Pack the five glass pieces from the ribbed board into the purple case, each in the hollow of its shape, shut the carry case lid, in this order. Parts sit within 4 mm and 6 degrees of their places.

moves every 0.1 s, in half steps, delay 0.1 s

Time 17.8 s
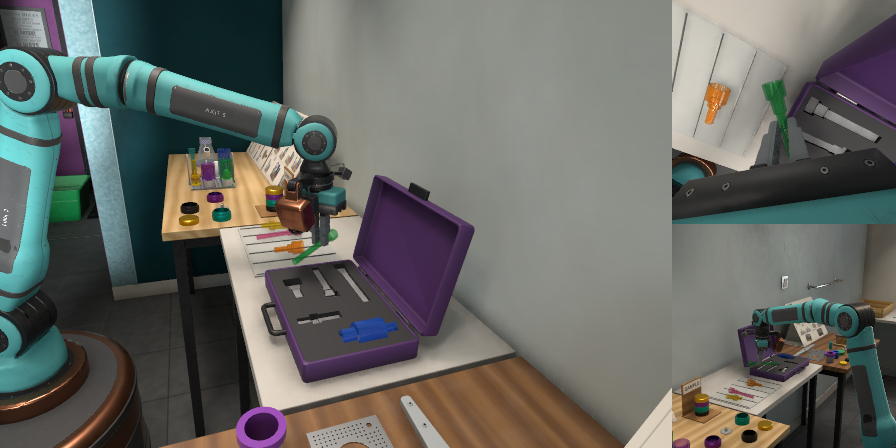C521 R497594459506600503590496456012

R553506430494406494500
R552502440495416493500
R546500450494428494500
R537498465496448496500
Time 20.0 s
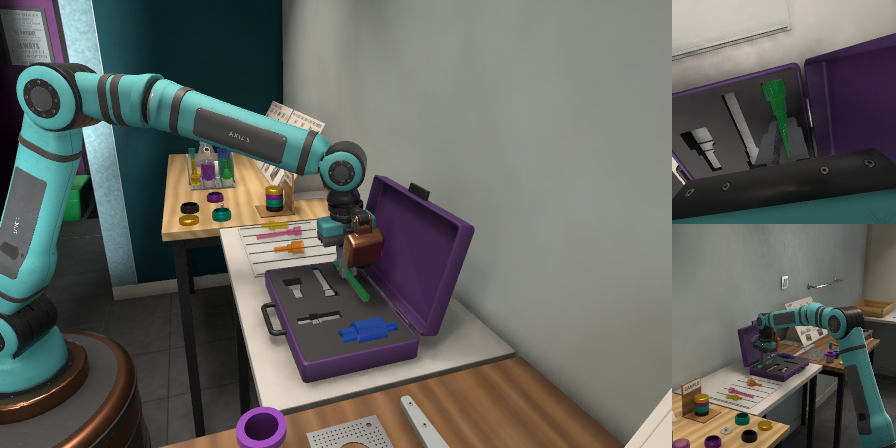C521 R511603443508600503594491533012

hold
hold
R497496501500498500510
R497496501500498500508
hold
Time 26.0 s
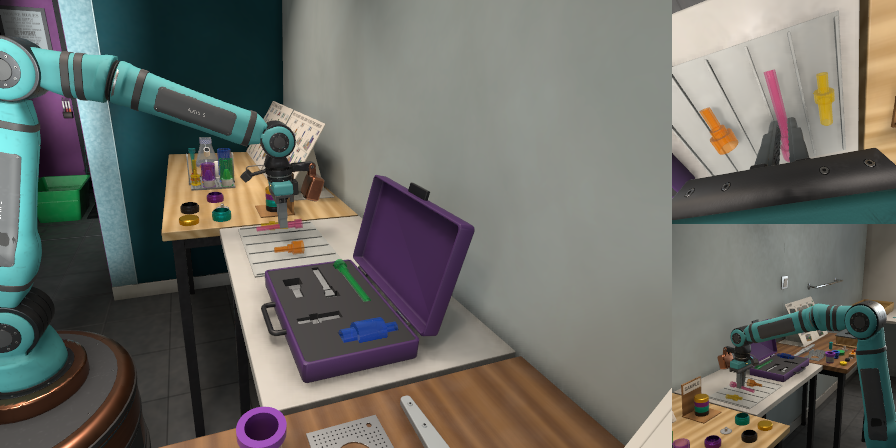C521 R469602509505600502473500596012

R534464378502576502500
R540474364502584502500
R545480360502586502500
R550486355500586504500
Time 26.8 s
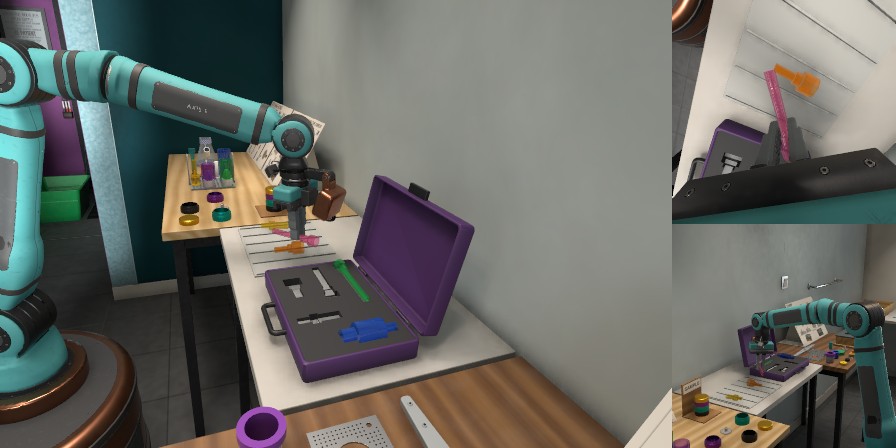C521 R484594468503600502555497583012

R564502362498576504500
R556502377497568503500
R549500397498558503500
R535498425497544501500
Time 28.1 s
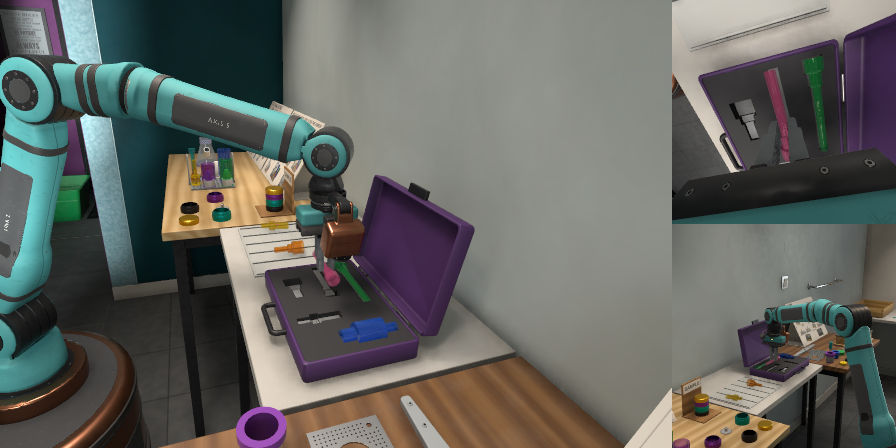C521 R499596435500600500594500533012

R497516501
R497526501
R497532501
R498532499
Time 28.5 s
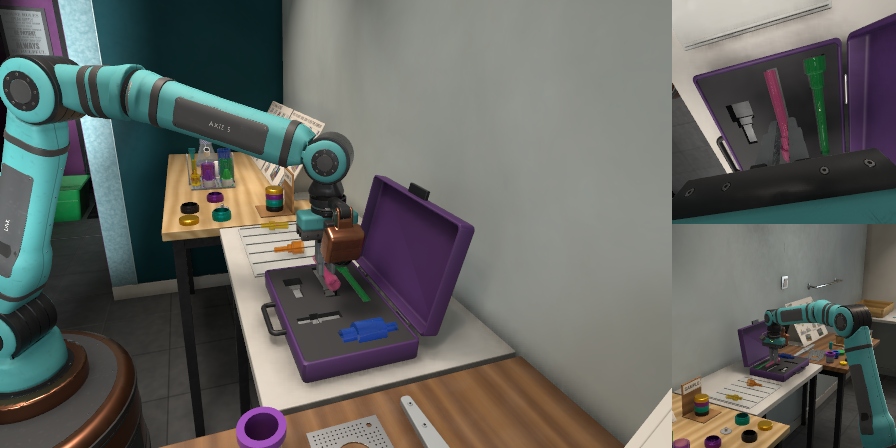C521 R499599435500600500594500533012

R498526499
R498518499
R497510501
hold
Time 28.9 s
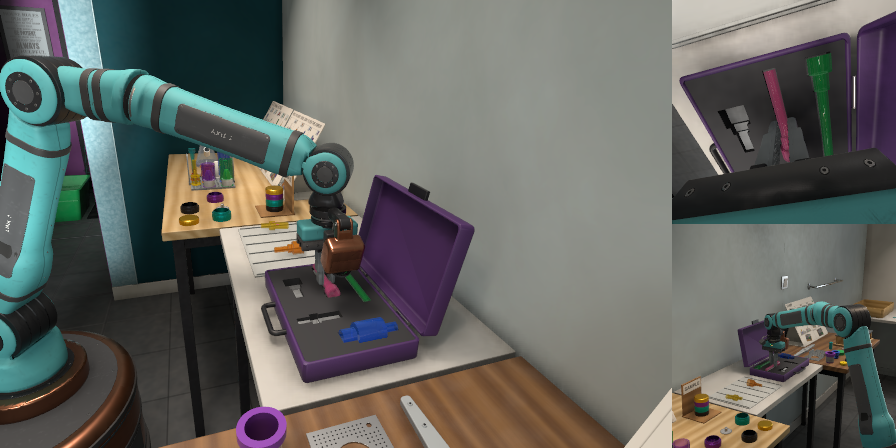C521 R499603435500600500594500533012

hold
hold
R498498499500500500510
R498498499500500500508
hold
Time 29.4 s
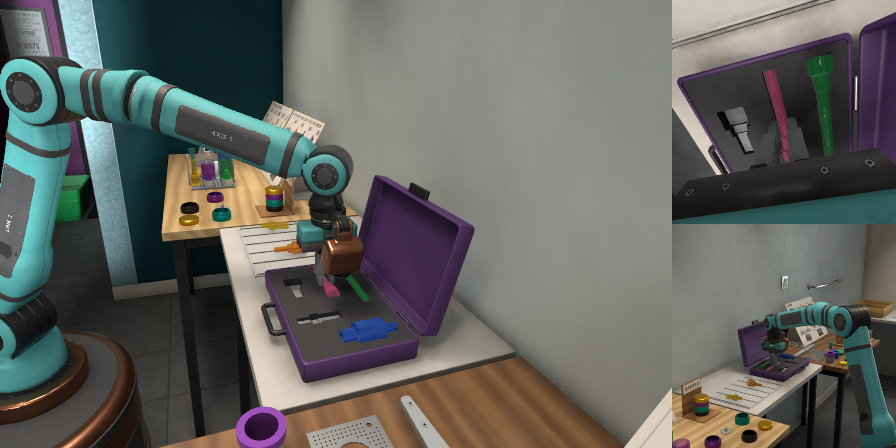C521 R499604435500600500594500533012

hold
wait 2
R496486501
R496474501
R495456509501506498500
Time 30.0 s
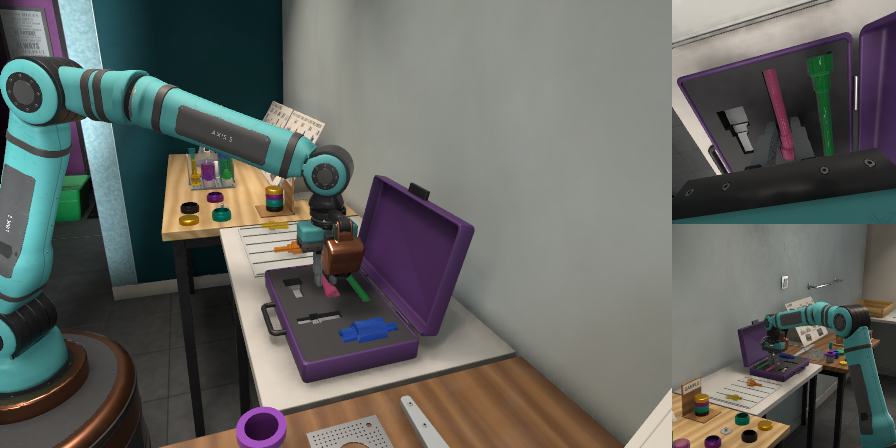C521 R499603435500600500594500533020

R494446517500514500500
R489448538500532500500
R484460558500550500500
R476476580500570500500
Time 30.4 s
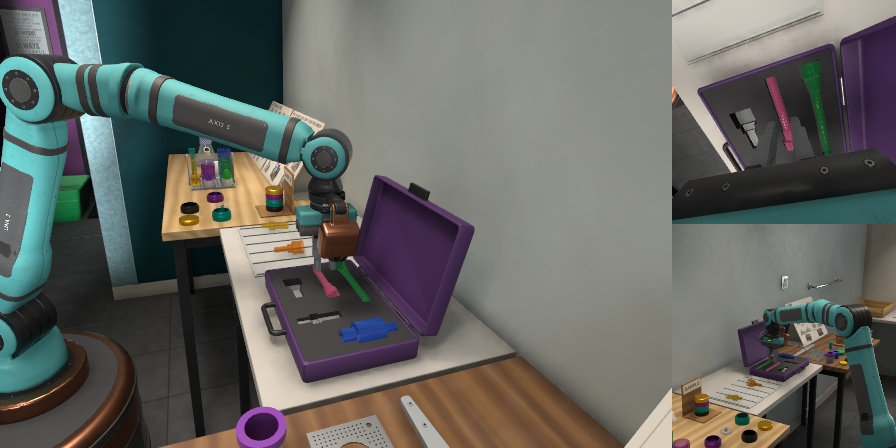C521 R498596439500600500597500523020

R472488598500586500526
R465498609500594500500
R461506613500598500500
R449516614502598500500
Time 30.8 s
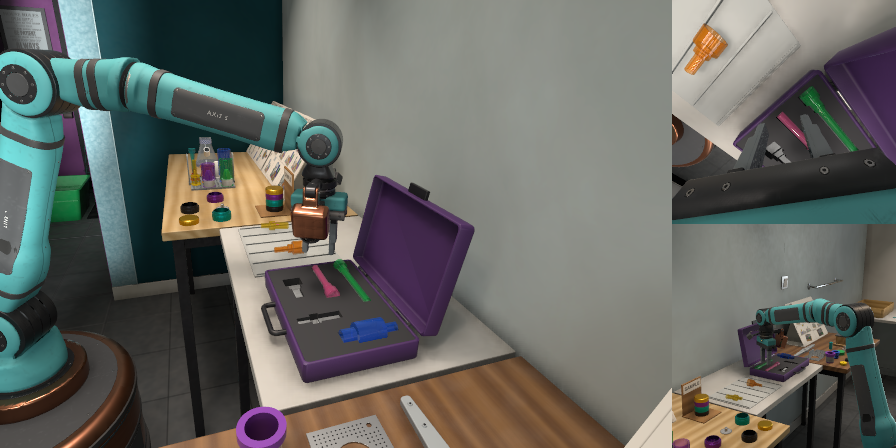C521 R494594454500600499597500477046

R442520612502598499500
R440518609502596499500
R444514605500594500500
R456506593501584502500
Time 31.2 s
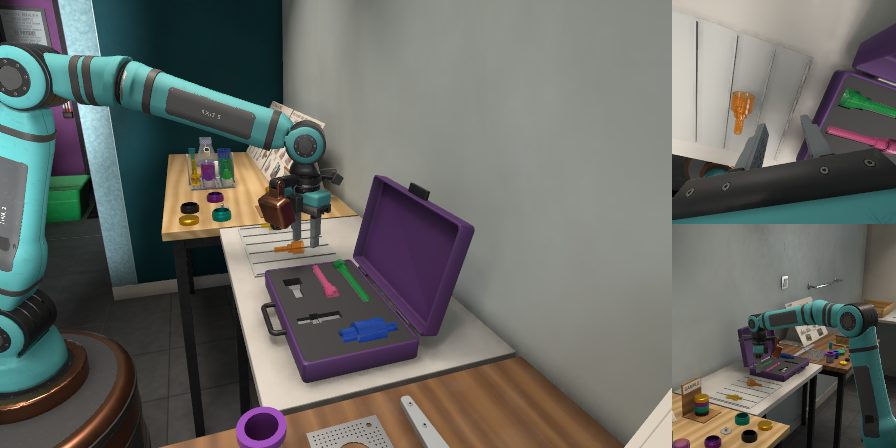C521 R486598472500600500572499430046

R467500578501572501500
R478496556502554501500
R487494536500538500500
R493494519
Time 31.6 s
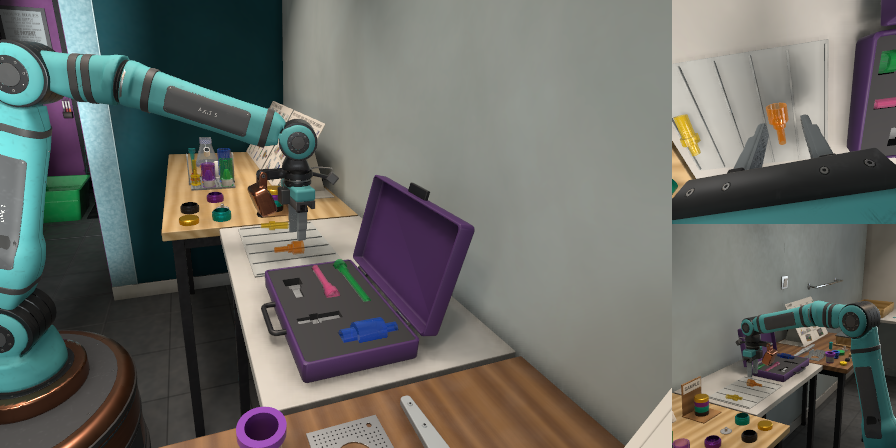C521 R481599484500600500539500408046

R496496509
hold
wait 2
R498506499
R498518499
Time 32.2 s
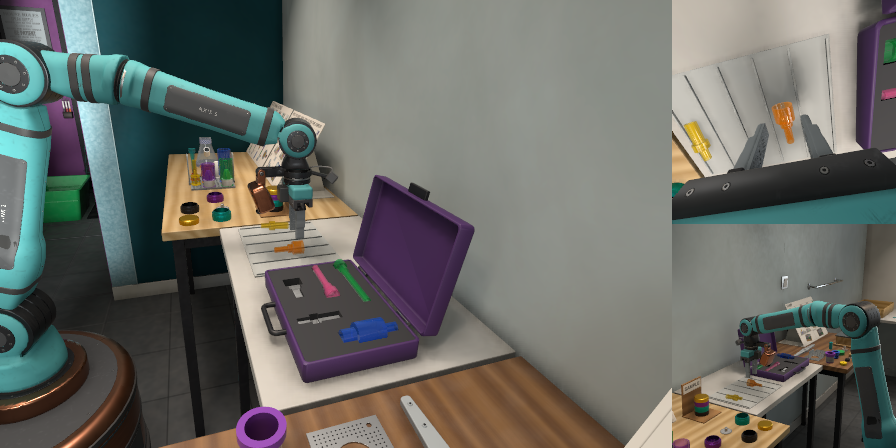C521 R480598486500600499534500406046

R498536499
R497546501501500498500
R496544501
R497534501
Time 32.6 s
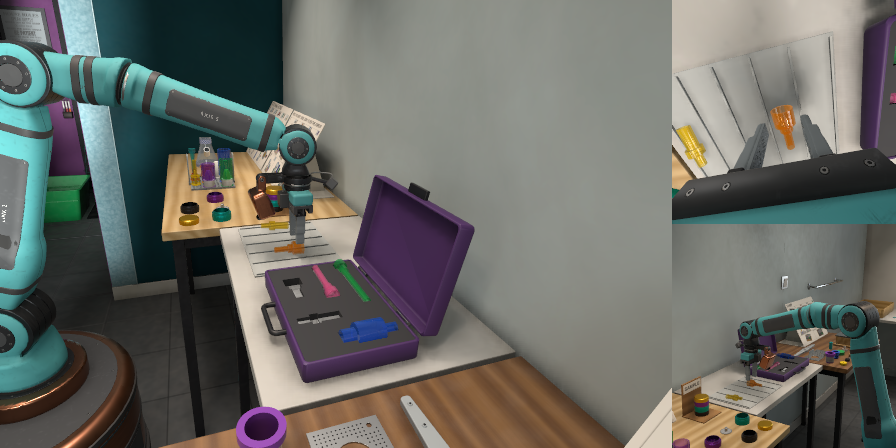C521 R480603486500600500534500406046

hold
R498508499
hold
R498498499500500500483
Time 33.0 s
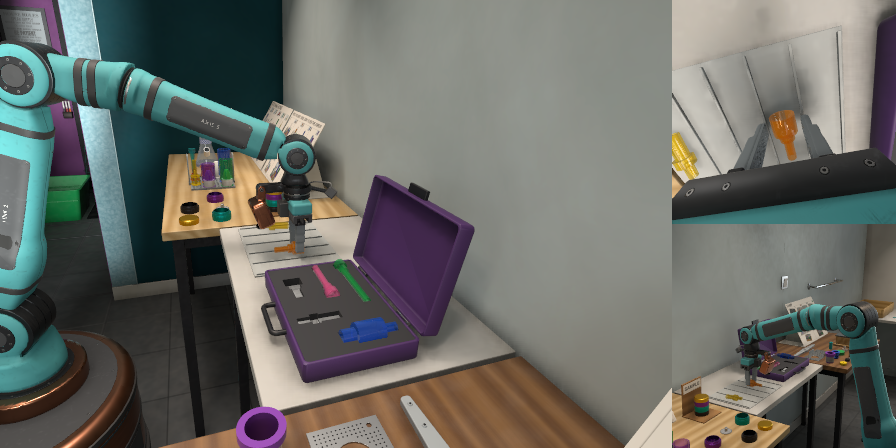C521 R480608486501600500534500406046

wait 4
R497498501500500500495
hold
hold
hold
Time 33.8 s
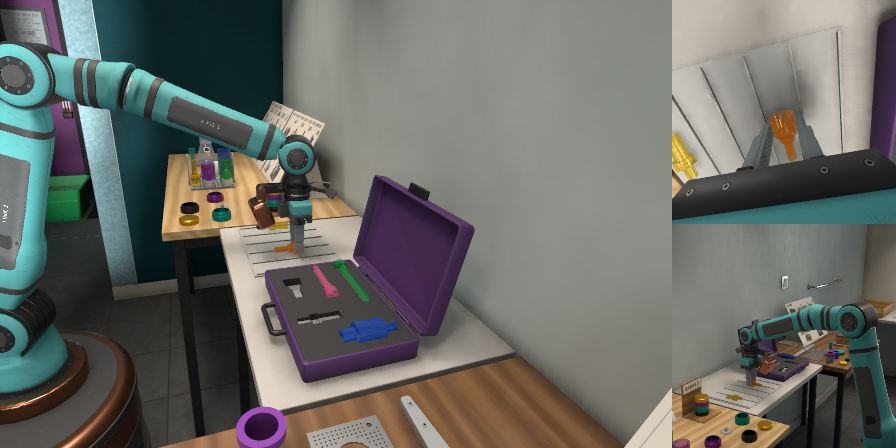C521 R481608486500600500534500406033

R496486499500500500492
R496474499
R498454493500494500500
R501440485500488500500
R504438465500470500500
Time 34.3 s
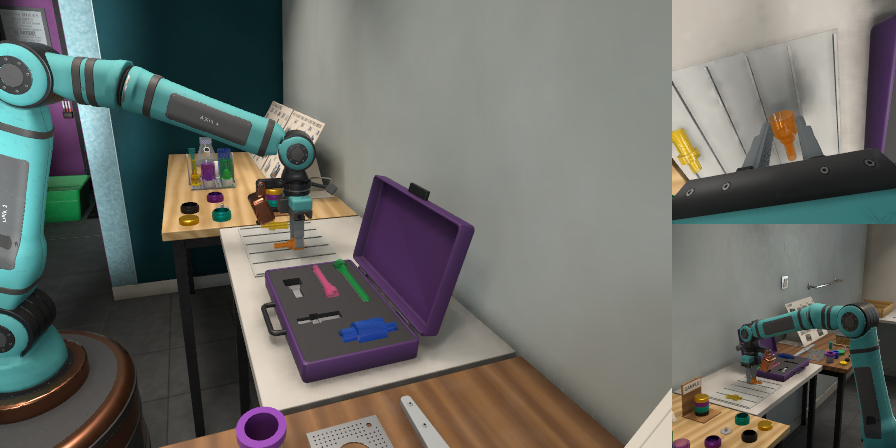C521 R480604485500600500535500406032

R509444443500454500500
R511458418500432500500
R516466400500418500500
R512474392500406500500
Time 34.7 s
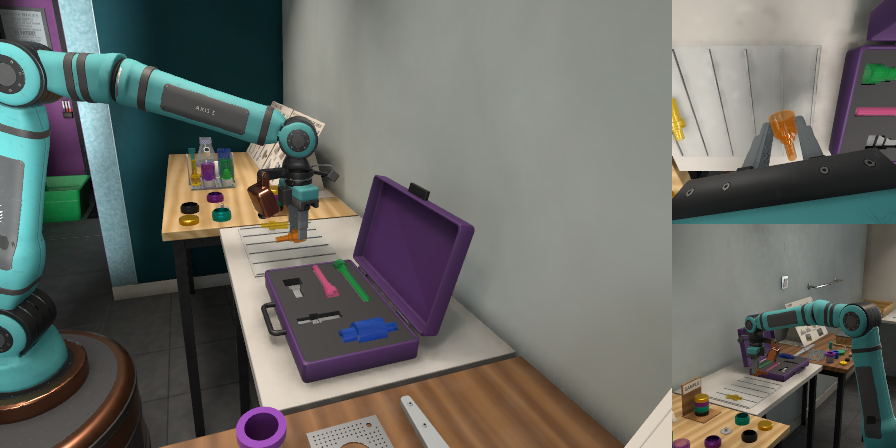C521 R482596476500600500559500419032

R509480388498402499500
R506484388499398499500
R500488388499398498500
R496494390499400498500
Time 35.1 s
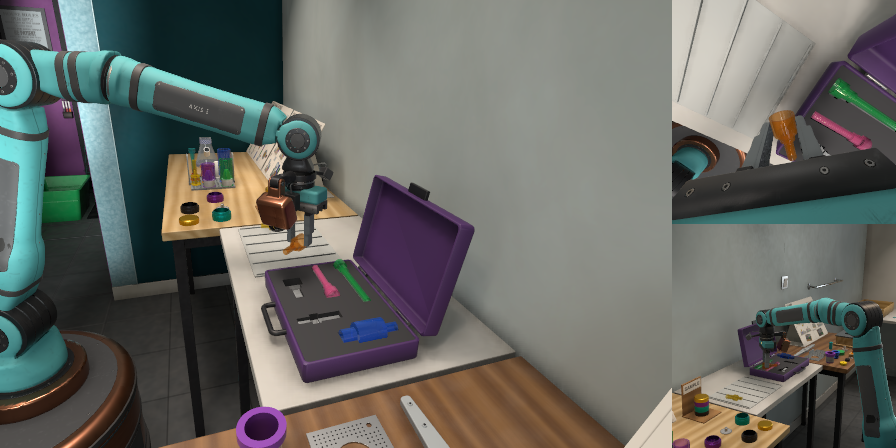C521 R484593461500600500589500455032

R494500394499404498500
R491506406498414498500
R490512420498426500500
R490512441498446500500
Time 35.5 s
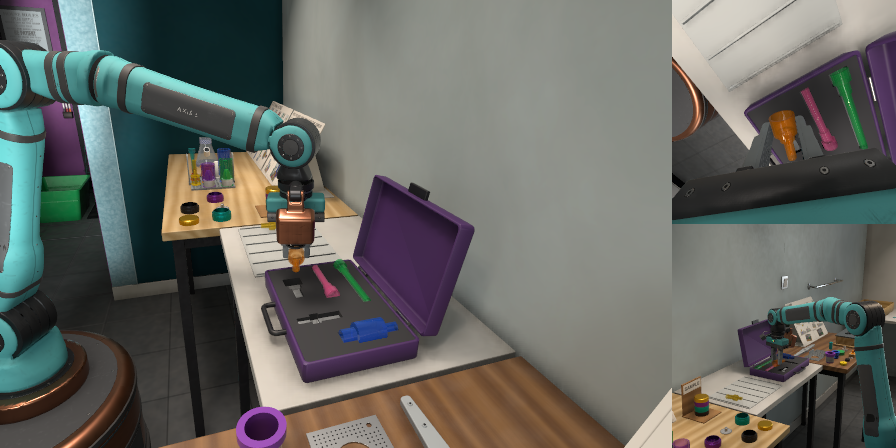C521 R484594442500600501599500513032

R493510462500464500500
R493506478500480500500
hold
R497498497
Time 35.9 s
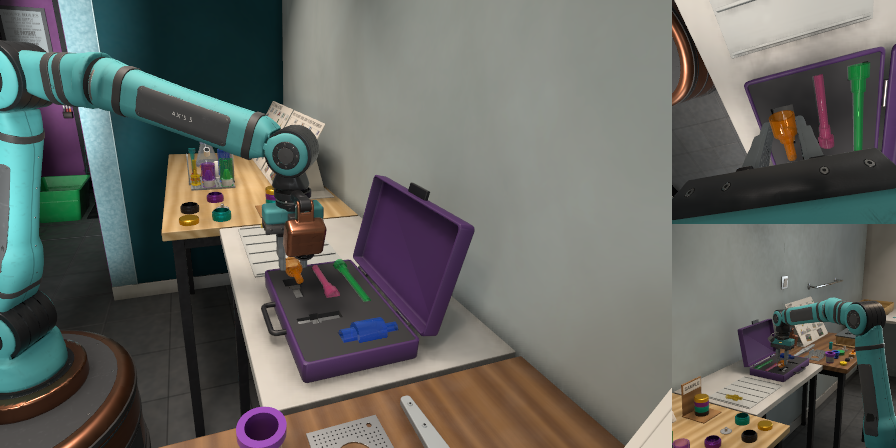C521 R483596435500600500594500533032

hold
hold
R497504501
R497512501
R497522501
